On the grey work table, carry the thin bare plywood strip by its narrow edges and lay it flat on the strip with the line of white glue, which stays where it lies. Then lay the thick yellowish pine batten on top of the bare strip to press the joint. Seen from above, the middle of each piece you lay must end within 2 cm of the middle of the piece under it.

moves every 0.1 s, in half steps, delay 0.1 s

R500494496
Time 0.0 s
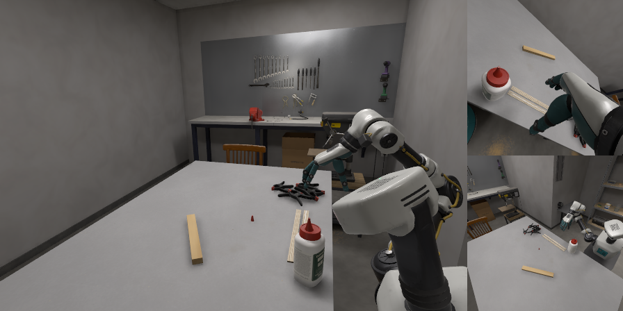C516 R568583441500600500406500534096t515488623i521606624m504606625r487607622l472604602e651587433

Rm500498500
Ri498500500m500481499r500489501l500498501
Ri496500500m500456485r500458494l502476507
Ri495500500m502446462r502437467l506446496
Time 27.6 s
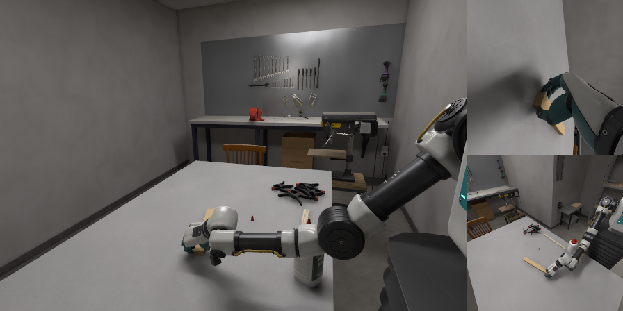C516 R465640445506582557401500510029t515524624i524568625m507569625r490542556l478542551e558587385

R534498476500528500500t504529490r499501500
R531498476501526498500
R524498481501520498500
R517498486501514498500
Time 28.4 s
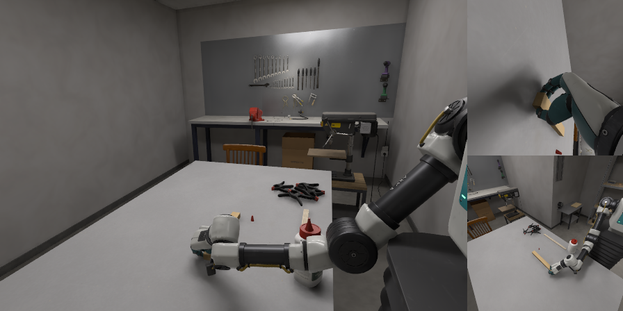C516 R474640439519582554406500534029t515524624i524568625m507568625r490543556l478542551e561591378

hold
R499498493495502502500
R496496486489504503500
R492496477480506507500t504528491m499486495
R490496472474506510500
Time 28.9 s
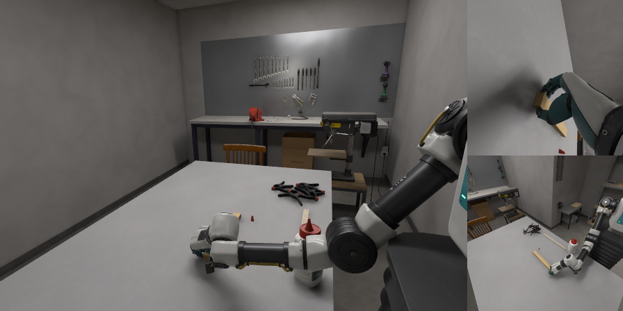C516 R473640438519585549407500535029t515524624i524568625m507568625r490543556l478542551e561591378

R490494472473508512500t504521494i498489497m500490496
R491494475474508510500t503520495m500491497
R493496480480506507500t504522494
R496496486486504504500t504526492i498487496m499489496
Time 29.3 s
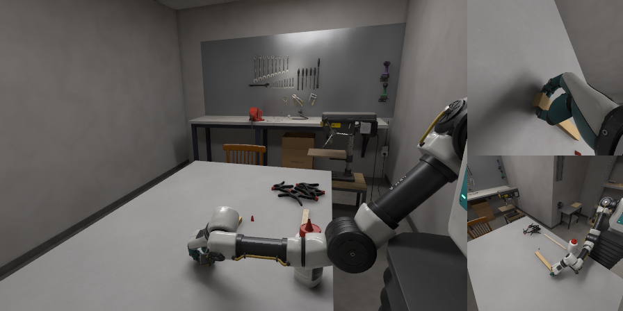C516 R471640432514594532408500540030t515523624i523568626m507568625r490543556l478542551e560590378

R498496492494504503500t504525493m499489497
Rt503523494i499488497m499491497
hold
hold
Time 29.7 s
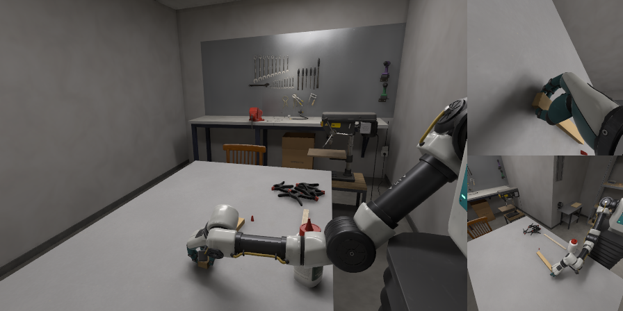C516 R470640431513595528409500542030t516523624i523568626m506568625r490543556l478542551e560590378

Rt501512498i499494499m500495499
Rt500500499i499500500m500499500
Rt500498500i500502500m500502500
Rt500496500i500504500m500504500
Rt500493500i500509500m500509500r500499502l500499501
Rm500507500r500500504l501497503
Rt500497500i501504499r500499504l500499504
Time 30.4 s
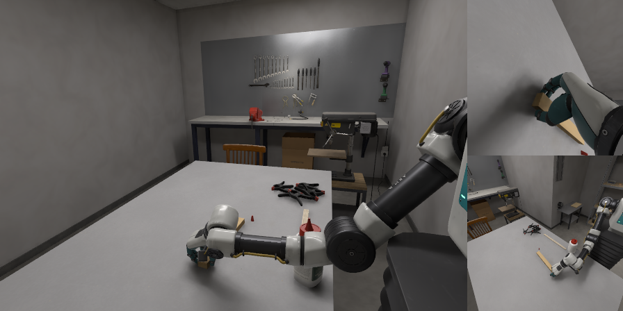C516 R470640431513595528409500542040t516518624i523573626m506573625r490543556l478542551e560590378

Rt499500500r501497504l501499503
R501484498t500498500i501503500m500503500r500498504l500501504
R501464498i500503500r500499505l501499504
R499434502497500501500t500498500r500501503l501499504
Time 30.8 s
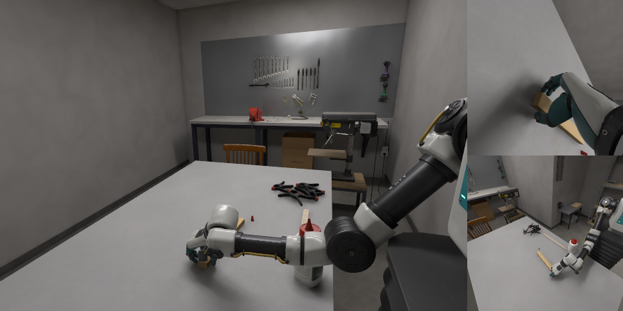C516 R470639431513595528409500542048t515515624i524578625m506578625r490540562l478540556e560590378

R495408509495500502500r500500502
R490390517494500503500
R487386523491500504500
R486386524488500505500
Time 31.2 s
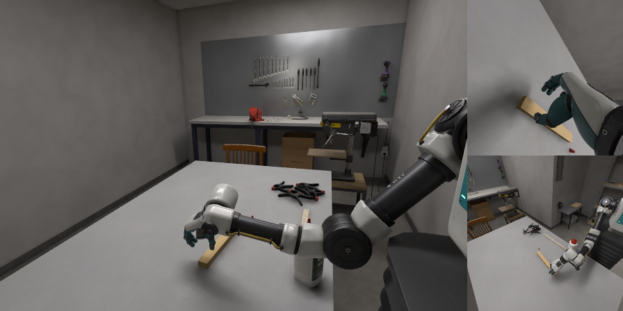C516 R469623433512596525409500542052t515513624i524580625m506580625r490540566l479539559e557588379

R487386527487500507500
R488388530485500506500
R487388532484500507500
R489388537482500508500
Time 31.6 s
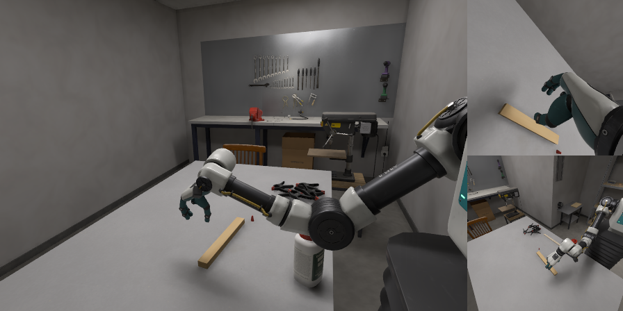C516 R466601438508598517409500542052t515513624i524580625m506580625r490540566l479539560e551580387

R492392544478500511500
R497404551473502512500
R504424555469502515500
R514452553465502517500
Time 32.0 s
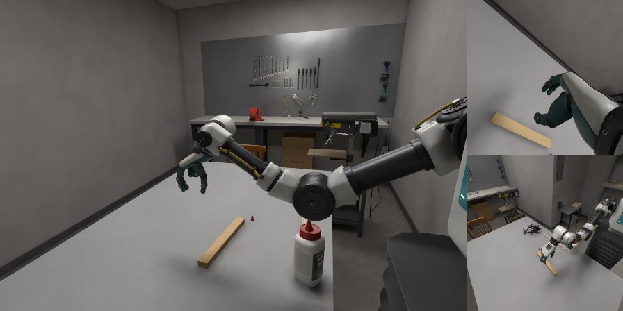C516 R464581447501600502409500542052t515513624i524580625m506580625r490540566l479539560e546568400

R526482549463500516500
R536516543465500517500
R544550536466502516500
R547580526469502515500
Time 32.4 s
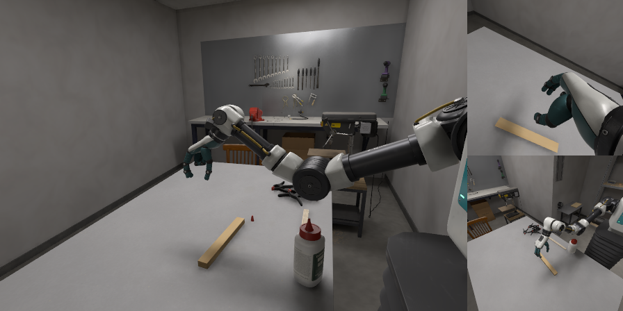C516 R467576457490597478410500543052t515513624i524580625m506580625r490540566l479539560e552565415

R545594518475500511500
R542602512481500510500
R537604507483500509500
R535606503486500508500
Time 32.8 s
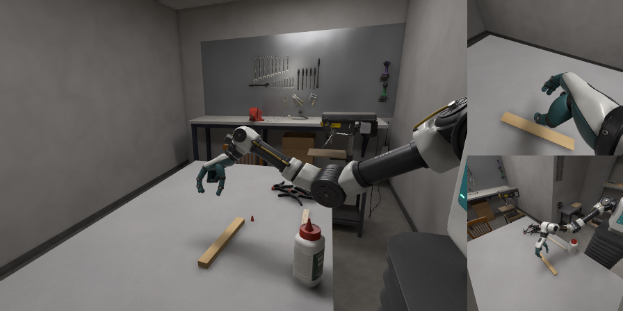C516 R476595461482590461410500543052t515513624i524580625m506580625r490540566l479539560e567576423

R533608502488502505500
R529602502491502504500
R527596501493500505500
R522580501493500505500
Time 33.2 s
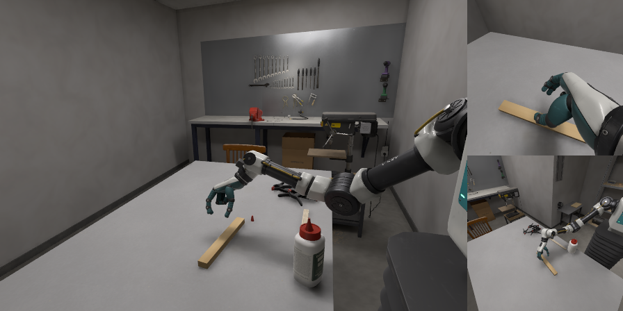C516 R482616462478586453410501544052t515513624i524580625m506580625r490540566l479539560e577582424

R518560501
R512534500497500501500
R506516497499500502500
R502500497
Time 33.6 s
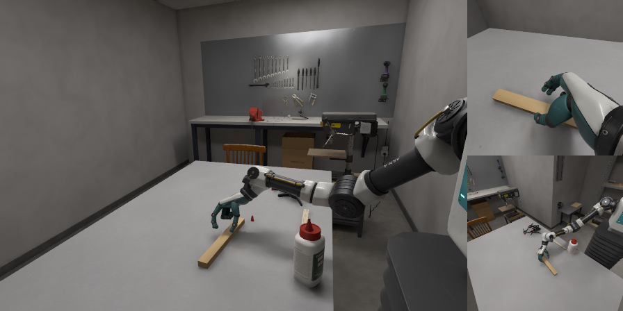C516 R485630462476583450410500543052t515513624i524580625m506580625r490540566l479539560e579584423

hold
hold
hold
hold
R500494496
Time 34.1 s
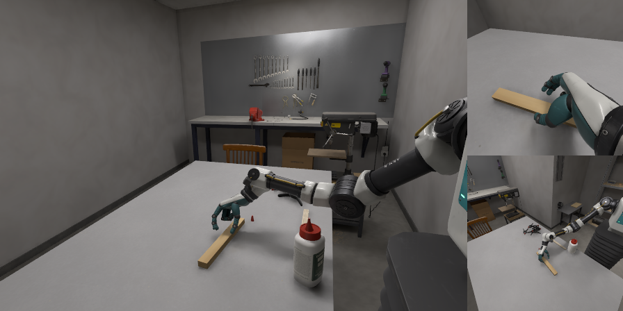C516 R486630462475583450410500543052t515513624i524580625m506580625r490540566l479539560e579584423

hold
hold
hold
R502520497
R501544498
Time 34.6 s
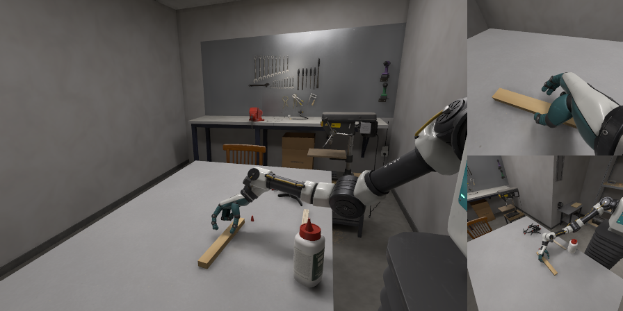C516 R485630462476583450410500543052t515513624i524580625m506580625r490540566l479539560e579584423

R500548496
R500532496
R502514497
hold
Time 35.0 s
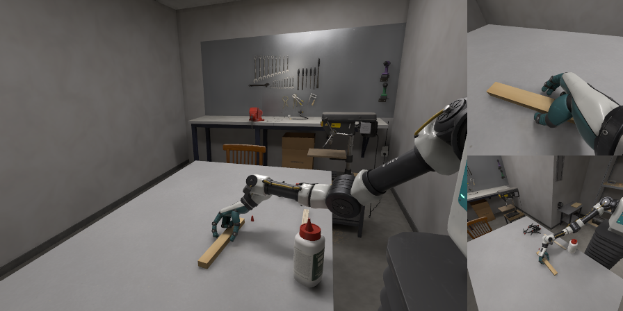C516 R485639462476583449410500543052t515513624i524580625m506580625r490540566l479539560e576583422

hold
Rt500506500i500494500m500494500
Rt500512500i500488500m500488500
Rt500512500i500488500m500488500
